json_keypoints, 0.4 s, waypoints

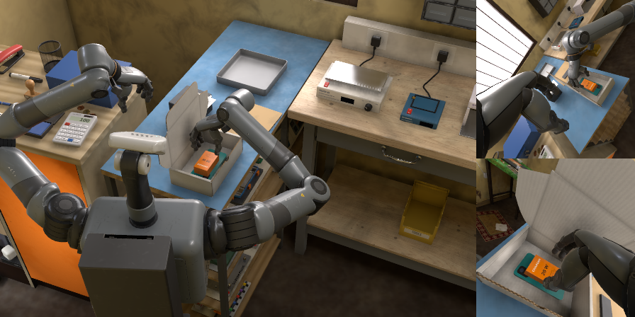R 541 -90 973, -12 4 -99, 36 93 0, 55, tips 17 10 124, 27 82 125, 6 82 125, -16 81 121. L 450 90 1232, 8 10 -99, -74 68 1, 59, tips 17 -8 124, 27 -84 125, 6 -85 124, -16 -84 121. Base. Camera -854 -300 2282, 72 6 -69, 6 -100 -2
{"right": {"points": [555.3, -95.5, 1092.2, 527.6, -125.3, 973.3, 554.8, -55.5, 973.0], "thumb": [16.9, 10.5, 123.6], "index": [26.7, 81.6, 125.0], "middle": [5.6, 82.2, 124.6], "ring": [-15.7, 81.3, 120.9]}, "left": {"points": [440.3, 78.9, 1351.2, 420.4, 117.2, 1232.4, 478.9, 63.5, 1231.8], "thumb": [17.2, -8.3, 123.9], "index": [26.9, -83.7, 124.6], "middle": [5.6, -84.8, 124.4], "ring": [-15.9, -84.4, 121.1]}, "base": [0.0, 0.0, 0.000]}

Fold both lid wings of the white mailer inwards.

{"right": {"points": [617.9, -131.9, 1172.1, 589.6, -162.3, 1053.3, 617.3, -91.3, 1053.0], "thumb": [16.9, 9.8, 123.5], "index": [26.7, 83.0, 125.0], "middle": [5.6, 83.0, 124.7], "ring": [-15.5, 83.4, 120.7]}, "left": {"points": [413.9, 45.8, 1320.0, 417.8, 94.1, 1204.0, 445.1, 24.3, 1200.2], "thumb": [17.0, -10.8, 123.9], "index": [26.7, -82.8, 124.6], "middle": [5.6, -83.4, 124.6], "ring": [-16.1, -83.1, 121.0]}}
